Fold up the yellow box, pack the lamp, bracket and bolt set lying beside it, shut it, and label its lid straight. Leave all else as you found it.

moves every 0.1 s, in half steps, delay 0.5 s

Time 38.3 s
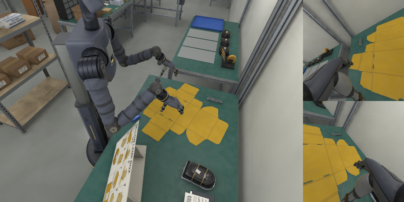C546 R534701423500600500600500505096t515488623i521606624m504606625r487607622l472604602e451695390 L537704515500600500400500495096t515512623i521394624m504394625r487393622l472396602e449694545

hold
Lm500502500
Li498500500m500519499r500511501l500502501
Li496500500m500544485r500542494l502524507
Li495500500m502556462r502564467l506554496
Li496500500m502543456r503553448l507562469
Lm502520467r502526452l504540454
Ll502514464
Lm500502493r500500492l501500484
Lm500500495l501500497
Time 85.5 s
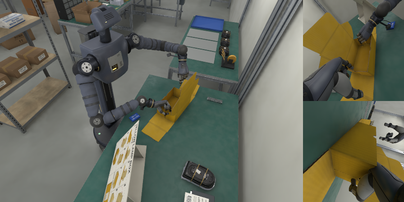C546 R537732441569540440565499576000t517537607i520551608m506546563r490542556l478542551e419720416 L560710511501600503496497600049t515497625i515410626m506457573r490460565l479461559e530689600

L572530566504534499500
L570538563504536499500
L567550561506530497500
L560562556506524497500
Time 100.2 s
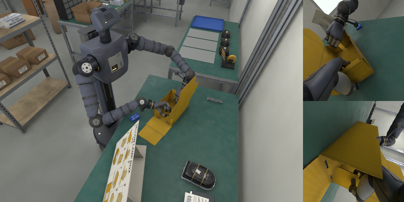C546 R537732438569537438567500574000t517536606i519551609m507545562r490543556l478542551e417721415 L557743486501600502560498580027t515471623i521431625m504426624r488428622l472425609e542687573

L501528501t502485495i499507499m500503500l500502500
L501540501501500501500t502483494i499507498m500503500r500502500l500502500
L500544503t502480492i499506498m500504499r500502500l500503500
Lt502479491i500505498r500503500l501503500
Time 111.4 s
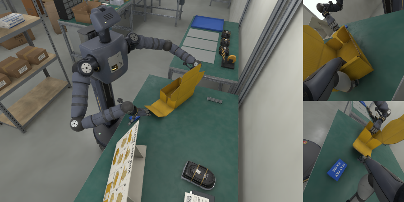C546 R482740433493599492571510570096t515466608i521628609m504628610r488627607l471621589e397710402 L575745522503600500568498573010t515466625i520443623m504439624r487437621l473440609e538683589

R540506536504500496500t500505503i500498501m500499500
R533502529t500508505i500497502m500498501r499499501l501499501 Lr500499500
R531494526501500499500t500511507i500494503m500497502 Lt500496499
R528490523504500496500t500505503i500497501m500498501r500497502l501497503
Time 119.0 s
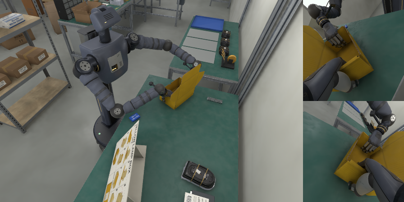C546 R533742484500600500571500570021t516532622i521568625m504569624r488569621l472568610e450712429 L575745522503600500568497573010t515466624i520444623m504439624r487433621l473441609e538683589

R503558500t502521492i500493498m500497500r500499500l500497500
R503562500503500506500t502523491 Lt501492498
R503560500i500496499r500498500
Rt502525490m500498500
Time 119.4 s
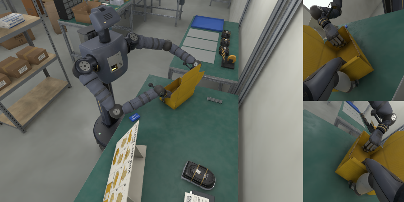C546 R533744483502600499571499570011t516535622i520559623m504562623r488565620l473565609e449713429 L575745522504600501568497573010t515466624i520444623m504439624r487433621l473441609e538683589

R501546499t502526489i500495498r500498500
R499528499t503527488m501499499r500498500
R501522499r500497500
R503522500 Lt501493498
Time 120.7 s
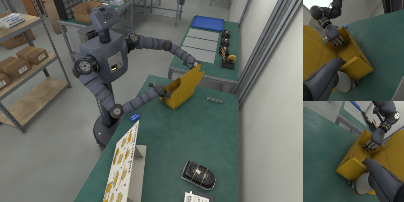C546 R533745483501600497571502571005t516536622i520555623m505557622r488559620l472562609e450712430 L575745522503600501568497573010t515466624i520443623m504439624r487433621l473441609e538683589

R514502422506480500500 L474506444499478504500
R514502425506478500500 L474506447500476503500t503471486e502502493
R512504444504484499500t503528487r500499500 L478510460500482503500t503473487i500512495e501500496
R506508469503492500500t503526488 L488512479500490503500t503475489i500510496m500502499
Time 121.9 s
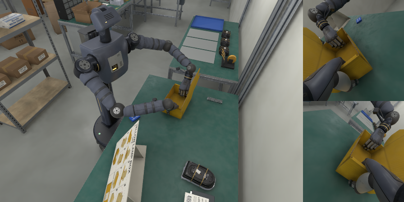C546 R538745454501600498546501589007t516536623i521557624m505558623r488558620l472559609e453703422 L566745505502600502547497588006t515465625i520444624m504443624r488437620l473443608e538684589

R500502494t499490501m499508502r500509501l500509500 L500506500t500511500i501480502m500491501r499493501l500490500
R500500494t500496501 L500504500t500503500i501482501
R500496494 L500502500i502486501m500498501l500497500
R500494497i500501500m500501500 L499498499i501489501r500498500
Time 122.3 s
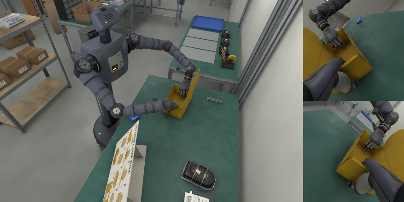C546 R538745454501600498546501589010t516534623i521558624m505559623r488559620l472561609e452703422 L566745505502600501547498588010t515467624i520443623m504441623r488438620l473440608e538684589

R500494500m500501500r500501500l500501500 L500494497i501494501
R500492500 L501492499i500499500m500499500l500499500
R500488500i500501500m500501500l500501500 L500488500i500510500
R499484501m500501500r500501500l500501500 L499484501t500498500i499501500r500498500l500498500
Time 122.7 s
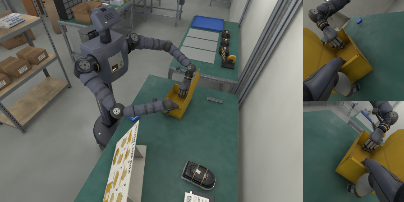C546 R538744454500600499547501588031t515523624i521569625m504569625r488569621l472571609e452703422 L566744505502600501547498588034t515477624i521426625m504431625r487431621l472429609e538684589

R499470501t500498500i500502500m500502500r500502500l500502500 L500470500t501493499i499502500
R500454500t500499500i500501500m500501500r500501500l500501500 L500454500t500503500i500504500m500498500r500498500l500498500
R500436500t500496500i500504500m500504500r500504500l500504500 L499436499t500506500i500504500m500496500r500497500l500497500
R499418501t500499500i500501500m500501500r500501500l500501500 L499418499t500506501i500505500m500498500r500499500l500499500
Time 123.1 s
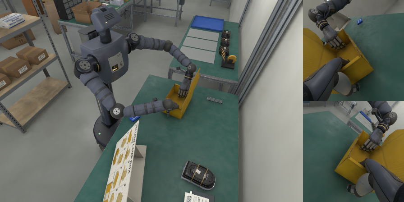C546 R538742453500600499547501588031t515523624i521569625m504569625r488570621l472572609e452702421 L566743505501600502547498588037t515476624i522418625m504430625r488429621l472427609e538684589

R499408501t500494500i500506500m500506500r500505500l500506500 L500408497t500507500i500497500m500495500r500495500l500495500
R500406500 L499406499i500497500
R500432500 L499432499t500504500e506472500
R500472500 L499472499
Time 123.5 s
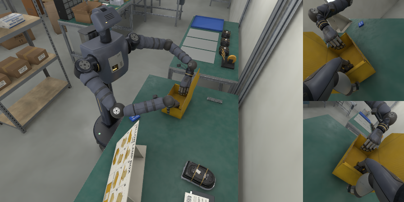C546 R538734454500600499547500588034t515522624i521571625m504571625r488572621l472574609e453700420 L566735505501600502547498588033t515474624i521424626m504429625r487427621l472425609e538681590

Rr500501500
hold
R500500500
L500500500
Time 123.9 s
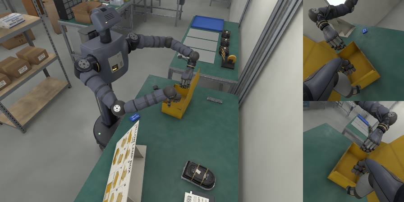C546 R538714454501600499547500588045t515517624i521577625m504577625r488577621l472579609e456692418 L566715504501600502547498588044t515483624i521423626m504424625r487423621l472421609e540676590

hold
R497498500 L499498501
R496498499
hold
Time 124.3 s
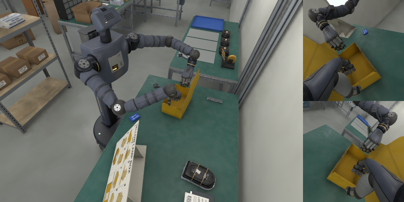C546 R538713454500600499547500588046t515516624i521577625m504577625r488578621l472580609e457690417 L566714504501600502547498588046t515484624i521423626m504423625r487422621l472420609e540674590

R497500500
hold
hold
R456494487t500499500i500501500m500501500r500502500l500501500 L493468493500502500500t500503500i500497500m500496500r500497500l500497500
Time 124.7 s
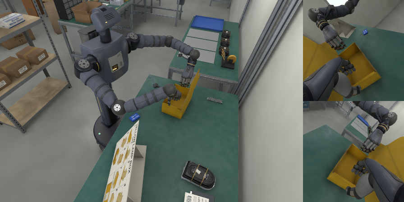C546 R538713454500600499547500588046t515516624i521577625m504577625r488578621l472580609e457690417 L566714504501600502547498588046t515484624i521423626m504423625r487422621l472420609e540674590

R411488474500498500500t500497500i500503500m500503500r500503500l500503500e433522445 L488436484500504500500
R392488468 L482422478500504500500t500506500i500494500m500494500r500494500l501496500
R392488468501496501500t500496500i500504500m500504500r500503500l500504500 L479422478500504500500t500503500i500497500m500498500r500497500
R396486470 L483426480500504500500t500507500i500493500m500494500r500494500l500494500
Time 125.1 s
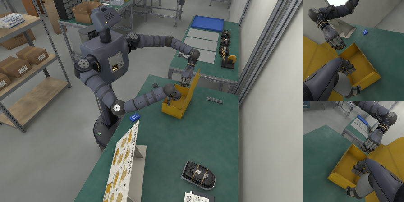C546 R537713454500600499547500588046t515516624i521577625m504577625r488578621l472580609e456690417 L566713504501600502547498588046t515484624i521423626m504423625r487422621l472420609e540674590

R396488473501498501500t500497500i500503500m500503500r500504500l500503500 L486428483501504501500t500503500i500497500m500497500r500497500l500496500
R396488473501498501500 L485428481501504501500t500507500i500493500m500493500r500493500l500493499
R393488470t500497500i500503500m500503500r500504500l501503500 L482426478500506500500t500503500i500497500m500497500r500497500l500498499e512468469
R393488470500496503500r500502500 L482426478t500508500i500493500m500492500r500493500l500494498
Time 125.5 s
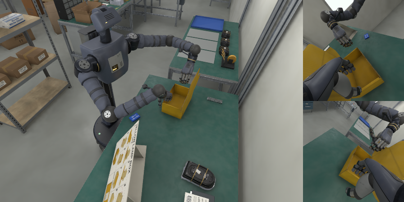C546 R519710448501600499546500589051t515514624i521580625m504580625r488580621l472582609e445694408 L563700501501600502549498587054t515488624i521419626m504418625r487418621l472416609e542671587

R394488471t500496500i500503500m500503500r500503500l500503500 L483426480500504500500t500504500i500497500m500496500r500497500l500497499
R394486474 L482428478500506500500t500508500i500493500m500492500r500492500l500494498
R394486474501498501500t501496500i500503500m500503500r500503500l500502499 L483428477t500504500m500496500r500496500
R394488474500496500500 L481428477500504500500t500507500i500492500m500493500r500492500l500494497
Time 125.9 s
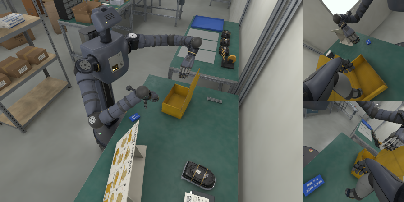C546 R497707442501600500545500590057t515511624i521583625m504583625r488584621l472586609e426697399 L560684497500600502552498585066t515493624i521413626m504413625r487412621l473410609e544666581

R401490476 L482434478500504500500r500495500l500496498
R439492486500498503500 L489460486
R479496495 L497488497
L504502501
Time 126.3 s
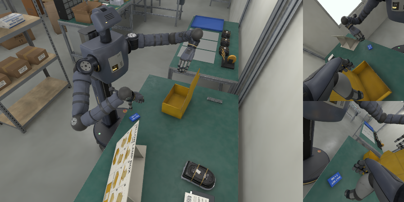C546 R473705436501600500543500590064t514507624i521586625m504586625r488587621l472590609e404696393 L556668492501600502556498583080t515500625i521406626m504406626r487405621l472405607e547659573

hold
hold
hold
R499502499 L497498500
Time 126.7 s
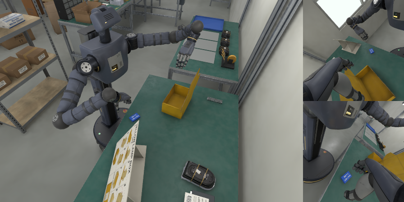C546 R456703432501600500541500591068t515505624i521588625m504588625r488589621l473587610e382690392 L552656488501600502557498582091t514506625i521400626m504400625r487400621l473402605e548653565

hold
L500500500
R499500499
hold
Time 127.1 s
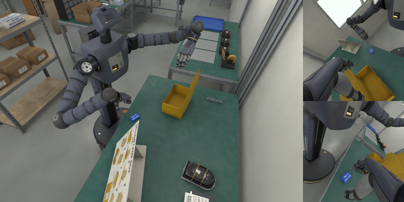C546 R457703432500600500541500591068t515505624i521588625m504588625r488589621l473587610e382690392 L553656488501600502557498582091t514506625i521400626m504400625r487399621l473401605e548653565

hold
B500500497
B499500488
B497500475
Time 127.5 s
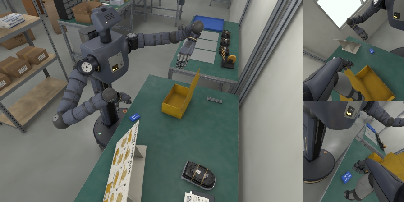C546 R457703432500600500541500591068t515505624i521588625m504588625r488589621l473587610e382690392 L553656488501600502557498582091t514506625i521400626m504400625r487399621l473401605e548653565

L497498497 B495500462
L494498497 B494500451
L496498499501502499500 B493500442
R497500500 L499500499 B492500435
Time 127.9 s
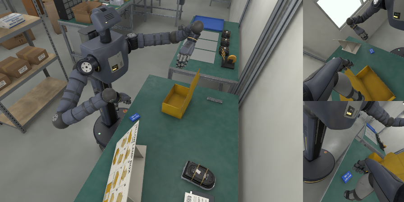C546 R456703432500600500542500591068t515505624i521588625m504588625r488589621l473587610e382690392 L552656488501600502558498582091t515506625i521400626m504400625r487399621l473401605e548653565

B491501430
B490501426
B490501426
B491501428
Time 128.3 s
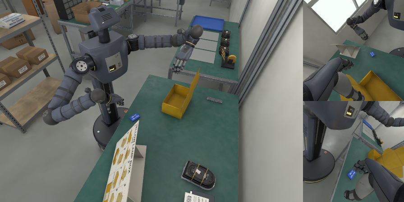C546 R443703429500600500553500585068t515505624i521588625m504588625r488589621l473587610e366690398 L545656472501600502568498574091t515506625i521400626m504400625r487399621l473401605e550653552

B492501431
B492501437
B493500445
B495500456
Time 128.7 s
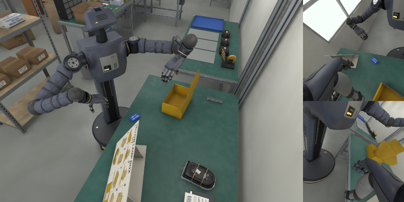C546 R418703429500600500570500571068t515505624i521588625m504588625r488589621l473587610e338689415 L528656448502600502582497557091t515506625i521400626m504400625r487399621l473401605e550652525

B496500466
R504500499500500500500 B497500478
L504500501 B499500490
B507500494
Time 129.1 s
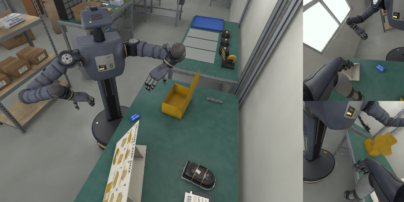C546 R396703433500600500583500555068t515505624i521588625m504588625r488589621l473587610e314689437 L507656430502600502592497538091t515506625i521400626m504400625r487399621l473401605e545652500

B520500487
L503504494 B534499476
L500506486 B545499466
B553498462
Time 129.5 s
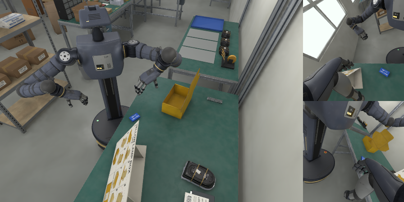C546 R387703436500600500588500547068t515505624i521588625m504588625r488589621l473587610e303689450 L497656423502600501595497530091t515506625i521400626m504400625r487399621l473401605e540652487

B557498459
L499500501 B557498460
B552498463
B543499469
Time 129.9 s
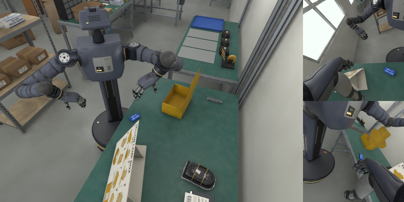C546 R385703428500600499590501543068t515505624i521588625m504588625r488589621l473587610e302690447 L495656410502600501597498525091t515506625i521400626m504400625r487399621l473401605e540652475

R499498504 B530499479
B516500488
hold
R503496509 L503494511
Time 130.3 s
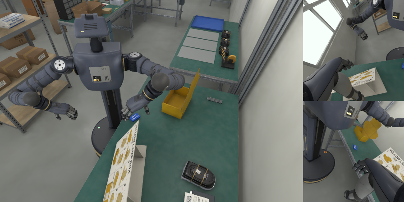C546 R378703407500600500595500531068t515505624i521588625m504588625r488589621l473587610e298690437 L484656375502600501599498513091t515506625i521400626m504400625r487399621l473401605e538652435

hold
hold
hold
hold
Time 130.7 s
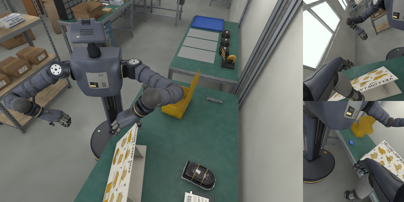C546 R373703398500600500597500526068t515505624i521588625m504588625r488589621l473587610e295690432 L477657359503600501600497507091t515506625i521400626m504400625r487399621l473401605e534652413

hold
hold
hold
hold
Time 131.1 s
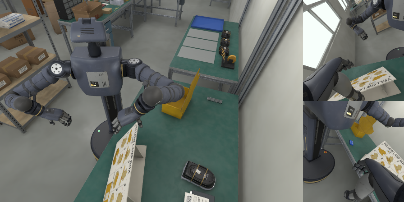C546 R374703399500600500597500526068t515505624i521588625m504588625r488589621l473587610e295690432 L478656361502600501600497507091t515506625i521400626m504400625r487399621l473401605e534652413

L541516485500488500500t500502500i500499500m500498500r500499500l499497499
L582532473500478500500t500503500i500498500m500497500r500497500l499496498
L598540469499474501500
L598542469499474501500t501502499i500498499m500497499r500497500l500498499
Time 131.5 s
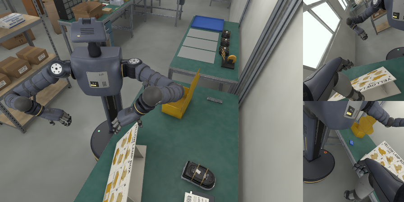C546 R374703399500600500597500526068t515505624i521588625m504588625r488589621l473587610e295690432 L478656361502600501600498507091t515506625i521400626m504400625r487399621l473401605e534652413

L594542471500474500500m500498500
L591542470500474500500t500503499i500495498m500497500r500497500l500498499e521510527
L592544472499474499500e519508526
L592548475499476499500e517510523
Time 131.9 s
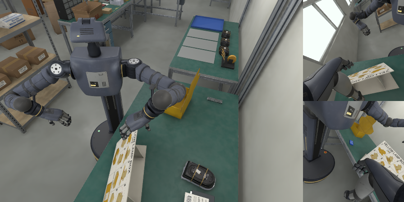C546 R373703399500600500597500526068t515505624i521588625m504588625r488589621l473587610e295690432 L489661357502600501598498518095t514508624i521398626m504398626r487398622l472399604e537654416

L591550476499476499500t500502500i500494498m501498500r500499500l500499499
L589552477500474500500
L588556479499474501500t500502499i500494498m500497499r500498499l500498498
L587558480497474500500t500503498i500494497m500497498r500497498
